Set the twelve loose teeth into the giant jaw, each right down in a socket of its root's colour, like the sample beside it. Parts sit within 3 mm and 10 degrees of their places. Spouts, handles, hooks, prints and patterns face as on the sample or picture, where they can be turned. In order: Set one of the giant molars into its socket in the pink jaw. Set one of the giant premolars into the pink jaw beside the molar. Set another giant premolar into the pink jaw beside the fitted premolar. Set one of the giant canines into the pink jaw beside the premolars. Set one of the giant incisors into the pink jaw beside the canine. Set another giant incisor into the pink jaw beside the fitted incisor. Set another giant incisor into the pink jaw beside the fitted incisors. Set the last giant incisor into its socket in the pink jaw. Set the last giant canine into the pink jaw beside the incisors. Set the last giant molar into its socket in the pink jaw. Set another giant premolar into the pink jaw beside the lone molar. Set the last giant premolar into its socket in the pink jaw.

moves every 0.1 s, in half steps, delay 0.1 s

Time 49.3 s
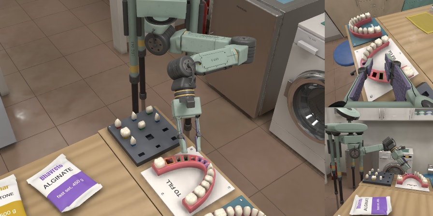C542 R518714443514567427402500481031e574695548

R395500550502470500500
R396502548502470500500
R398502549500472500500
R400506549500472500500
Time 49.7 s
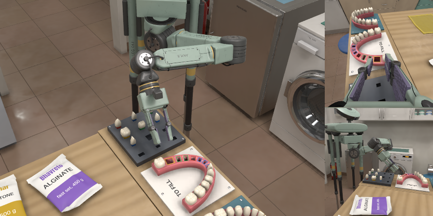C542 R497714454529567432408500461031e560685534

R398514549502474500500e395452441
R418534538502480500500e410464455
R449552525500488500500
R477558512
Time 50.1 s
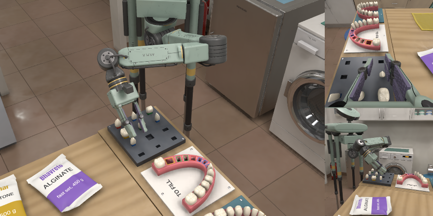C542 R477717463540567438416500445031e540677522

R493544503
R498526502
hold
hold
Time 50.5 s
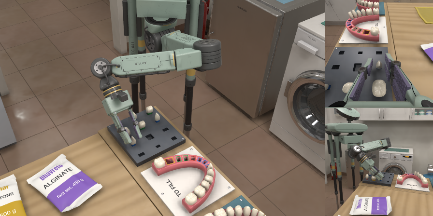C542 R474726465542567439417500444031e537681518

hold
R500500498500500500469
hold
R500500500
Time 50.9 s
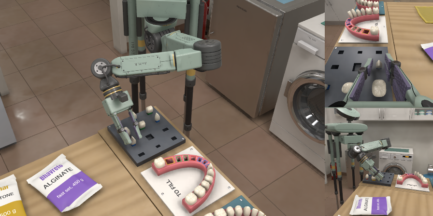C542 R474727465542567439417500444029e538681518

hold
hold
hold
hold
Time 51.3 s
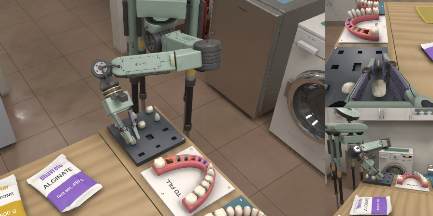C542 R474727465542567439417500444016e538681518

hold
R500492500
R500478500
R507454497
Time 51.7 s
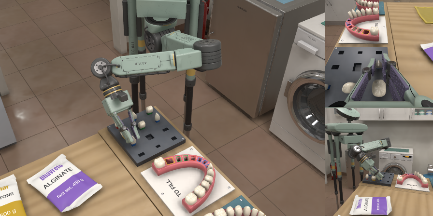C542 R474726465542567439417500444016e538680518

R518428493
R542422483502504500500
R570438470500508500500
R595464460500508500500
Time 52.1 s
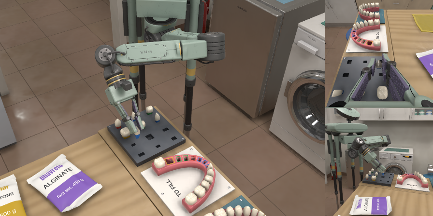C542 R480712463540568439416500445016e541675523

R606484454498510500500
R608496454498510500500
R607500456498510500500
R605500456500510500500
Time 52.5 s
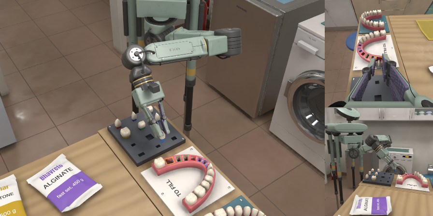C542 R501709453536568436413500451016e556677534

R605500456500510500500
R608502454500510500500
R605502456498510500500
R592516462498510500500
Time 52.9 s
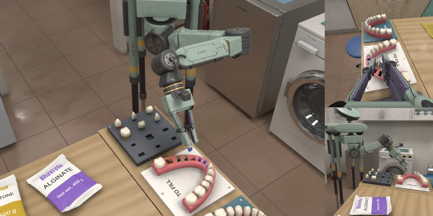C542 R523709444531568433409500458016e568683544

R563538475
R535548484
R514538492
R502520500
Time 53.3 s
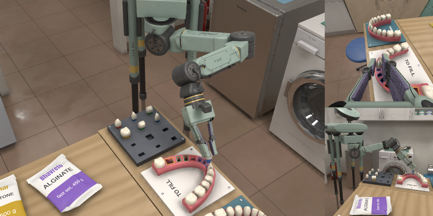C542 R535716439529567432408499461016e573690550

R500508502
hold
hold
hold
R498506500500502500500
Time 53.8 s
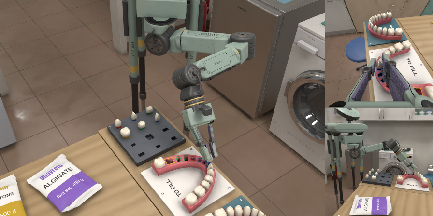C542 R535718439529567432408499461016e574691550

R498512500
R500520502500502498500
R500522502
R500524500
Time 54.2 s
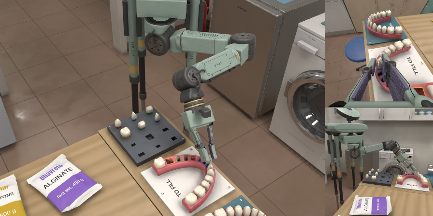C542 R535720439528567431408500462016e574693550

R500526500
R500526500
R500522500
R500510500
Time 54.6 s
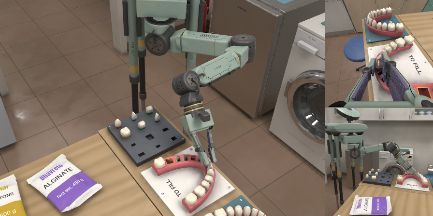C542 R535724439529567431408500462016e575695550

R500500500
hold
hold
R500500500502500500515
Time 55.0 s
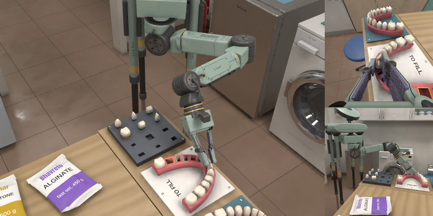C542 R535724439528567431408500462016e575695550

hold
hold
hold
hold
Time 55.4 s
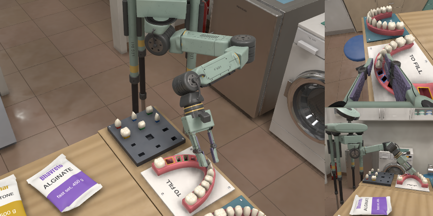C542 R535724439528568432408500462031e575695550

hold
R500490500
R500476500
R489458514
R473448538500498500500
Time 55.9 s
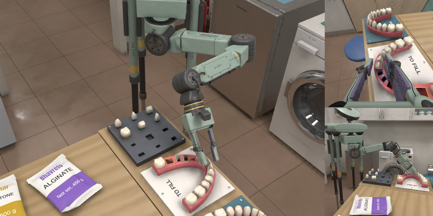C542 R535721439528568432408500462031e574694550

R455454561500494500500
R439476580500490500500
R433494590502488502500
R433502592502488502500
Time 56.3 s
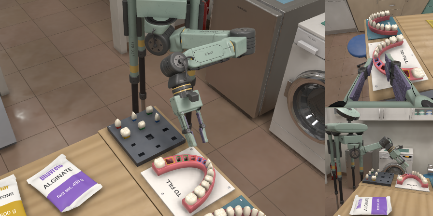C542 R525714453531567433409500458031e574687552

R431502591504490501500
R428502593504490501500
R428500593504488501500
R430502593502488500500
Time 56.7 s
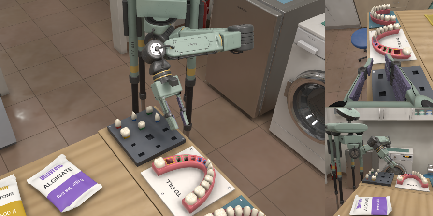C542 R511714471535569436413500451031e571682550

R431508591502488500500
R433518588504488503500
R447534570e454454475
R465554547502494500500e466460484
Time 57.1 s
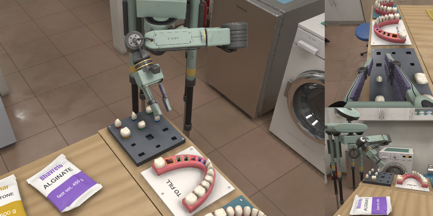C542 R497716490539569440417500445031e563676543

R486558524e480484486
R494546509
R498524502
hold
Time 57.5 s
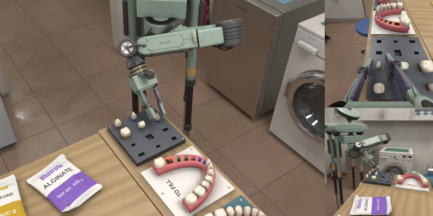C542 R494726494541569441418500443031e558672540

R500502500
hold
hold
R500500500500500500469
hold
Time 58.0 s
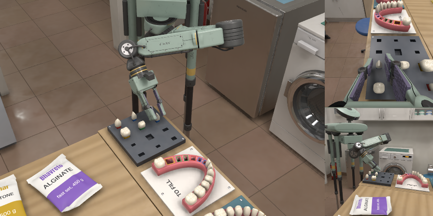C542 R494727494541570441418500443031e558672539

hold
hold
hold
hold
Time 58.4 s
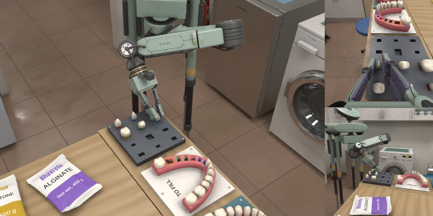C542 R494727494541570441418500443017e558672539

hold
hold
R500492500
R500478500
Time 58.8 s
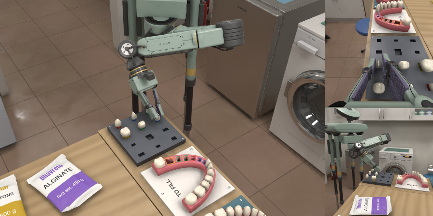C542 R494727494541570441418500443016e558672539

R503456494
R511430486500498500500
R526422466500496500500
R543438441500494500500
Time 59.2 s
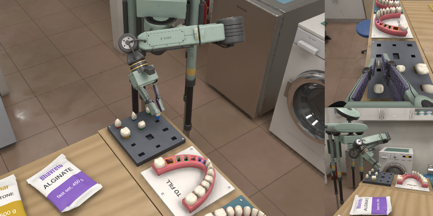C542 R495718493541570441418500443016e559670542

R559460419500490500500
R567482410500490500500
R567494410498490500500
R567500408498490500500
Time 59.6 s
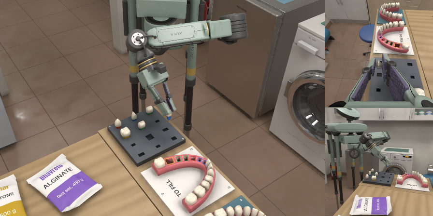C542 R506709478544571445422500438016e562670546

R567502408498490498500
R567502408498490498500
R567502408498490500500
R565504410498492500500
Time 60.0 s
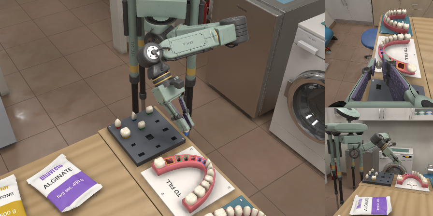C542 R520709459549571448427501432016e563672544

R559518419498492500500
R541538442
R520546469
R506540487
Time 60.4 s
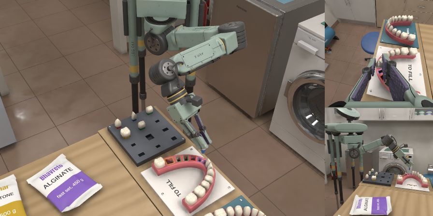C542 R531712444551571451431500428016e561676540

R500522498498500500500
R498510502
hold
hold
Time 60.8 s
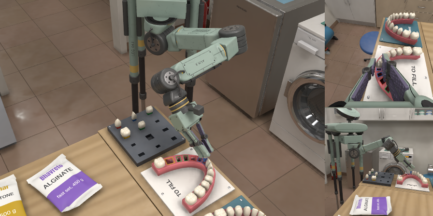C542 R532717442551570450431500428016e562679539

R500500500
R500502500
R500508500
R500516500500500498500
R500522500
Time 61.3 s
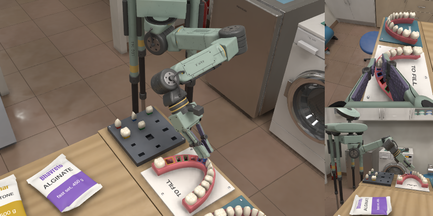C542 R532718442551570450431500428016e562679539

R498524500
R500524500
R500526500
R500526500
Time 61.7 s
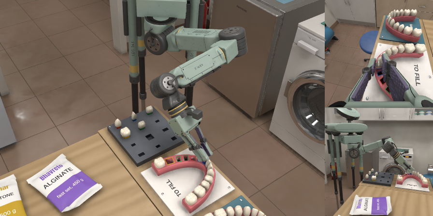C542 R532722442552569450431501428016e562681538

hold
R500504500
R500498500
hold
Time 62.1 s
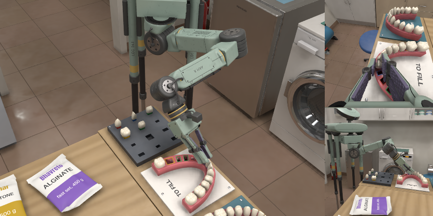C542 R532725442552569450431501428016e563682538

hold
hold
R500498500500500500515
hold
hold
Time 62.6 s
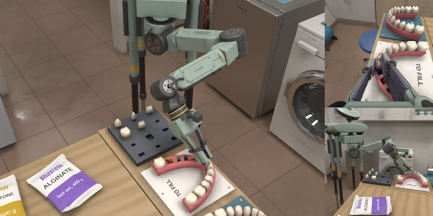C542 R532724442552570450431501428017e563682538

hold
hold
hold
R500498500
R500484500
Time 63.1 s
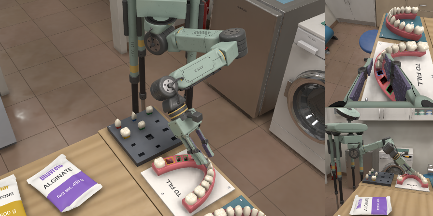C542 R532724442552570450431501428031e563682538

R495468503
R478452520
R454448541500502500500
R433464559500506500500
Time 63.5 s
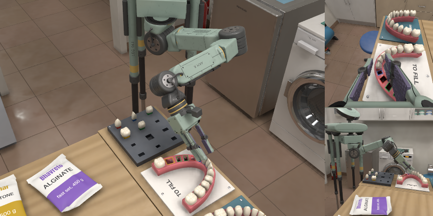C542 R530719444552570450431501428031e562679539

R422486571500508500500
R418502575502508500500
R416502574502508500500
R413502576502510502500
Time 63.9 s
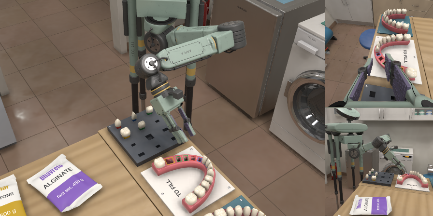C542 R515714457549569448427500432031e560674540

R413502578500510502500
R415502576500508500500
R413502576502508500500
R414500574502508500500e455488466
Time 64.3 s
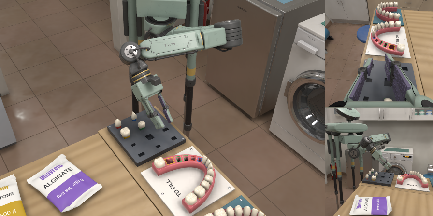C542 R498714473545569444422500437031e555671537

R413504578502508500500
R416514574502508500500
R423526567502508500500
R447546547
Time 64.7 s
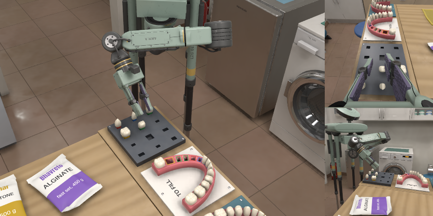C542 R481715488542569442419500442031e545668530

R473558524
R490552508
R497532504
R500514502
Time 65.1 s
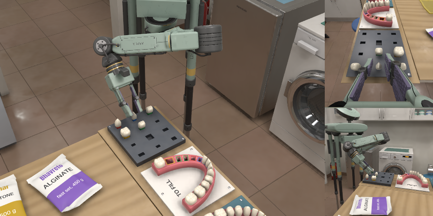C542 R473725495541570441418500443031e537669524

hold
hold
hold
R500500498500500500469
hold
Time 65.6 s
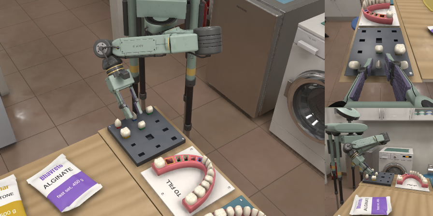C542 R473727495541570441418500443031e537670524

R500500500
hold
hold
hold
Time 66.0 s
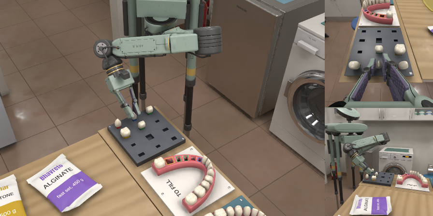C542 R473727495541570441418500443017e537670524

hold
hold
R500492500
R500480500
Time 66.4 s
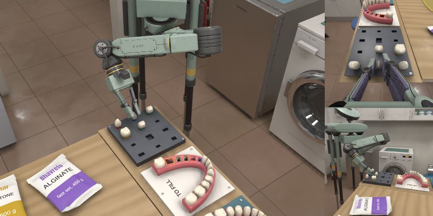C542 R473727495541570441418500443016e537670524

R505456495
R512428488500496500500
R531422473500490500500
R554438451500482500500e534494526
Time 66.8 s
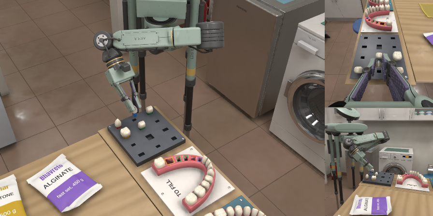C542 R475716494541570442418500442016e539667527

R573460432500478500500
R580482425498476500500
R585494424498476498500
R582500425498476498500
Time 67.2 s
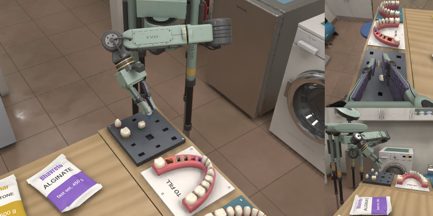C542 R489709480550570450429500430016e546666532

R582502425498476500500
R585502422498476500500
R583502423498476500500
R582500425498476500500
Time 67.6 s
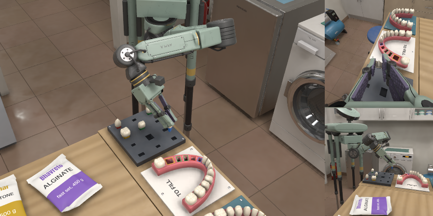C542 R507709464558570459442501419016e550668534

R583502423498478500500
R581506423498478498500
R571520433498482498500
R547540456498490498500
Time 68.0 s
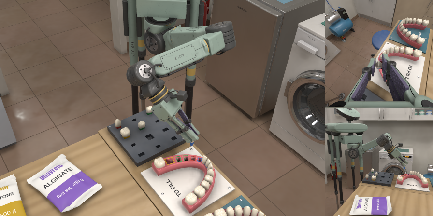C542 R524709449564570470457501410016e549671531

R525546476498496500500
R508538489
R498522498
hold
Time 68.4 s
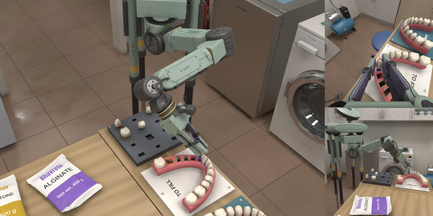C542 R528717444565570471460500408016e549675529

hold
hold
R500506500502500500500
R500512500
R500520500
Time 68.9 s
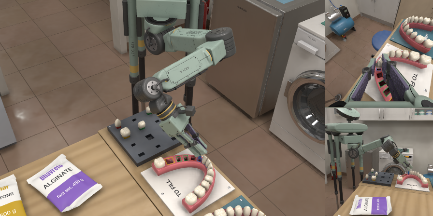C542 R528718444565570471460500409016e549676529

R498522500
R498524500
R500526500
R500526500
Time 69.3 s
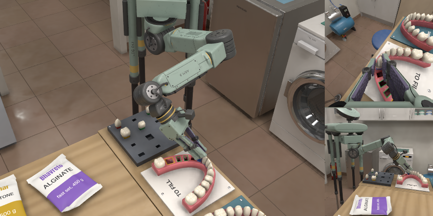C542 R528722444566570472460500408016e550677528

R500522500
R500510500
R500500500502500500500
hold
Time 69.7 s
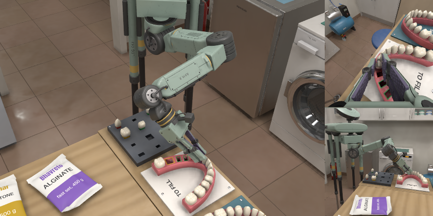C542 R528724444566570471460500408016e550679528

hold
R500500500500500500519
hold
hold
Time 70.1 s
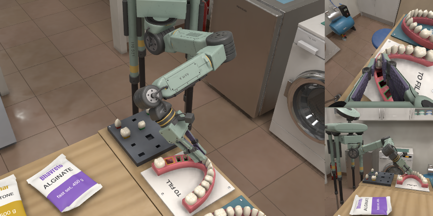C542 R528724444566570472460501408016e550679528

hold
hold
hold
R500496500
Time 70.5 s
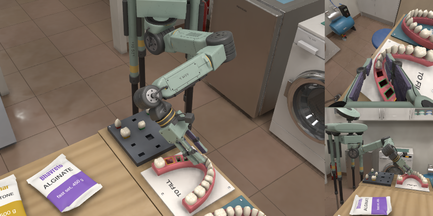C542 R528724444566570472460501408035e550679528

R500484500
R495468503
R473452515500504500500
R448448531500508500500
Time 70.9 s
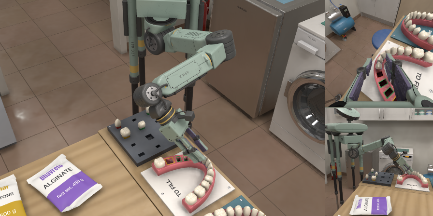C542 R528721445566570472460501408035e549677528

R422464547500516502500e493482503
R409486555502520502500
R402500560502524502500
R400502559502524502500
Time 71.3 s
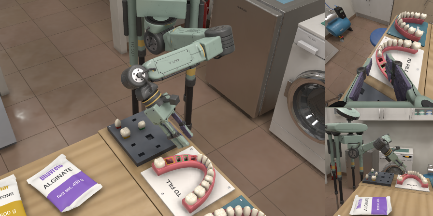C542 R514714453562571465451500413035e548673529

R402502558504524503500
R402502558504524503500
R398502559503526505500
R400500559503524505500
